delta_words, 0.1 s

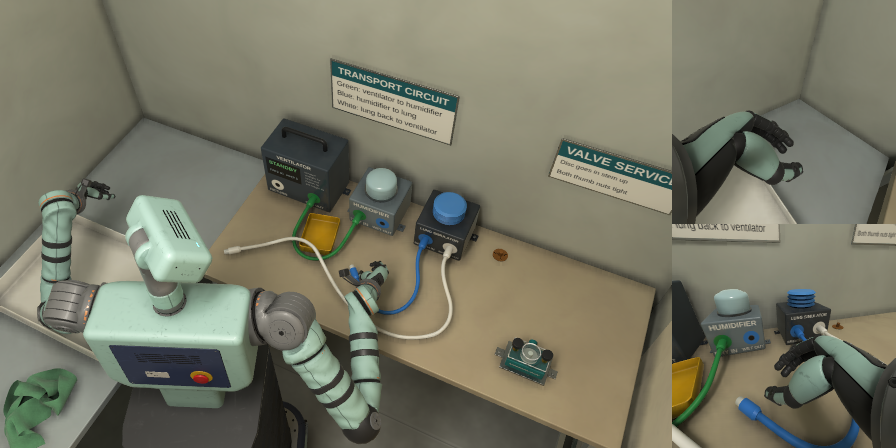R 48 1476 954, -33 69 65, 88 -3 48, 24, tips 13 21 105, 20 57 105, 6 57 105. L -666 1319 1118, 63 66 41, 65 -17 -74, 23, tips 13 -21 104, 20 -57 106, 5 -57 105. Base. Camera 1569, -2 80 60, 100 3 0

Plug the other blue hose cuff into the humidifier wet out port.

R left 12 down 27 near 6 ccw 4 tipright 3 close 1t500500500i500500500m499501499 L right 0 close 1t500501500i500500500m500500500 B500500500
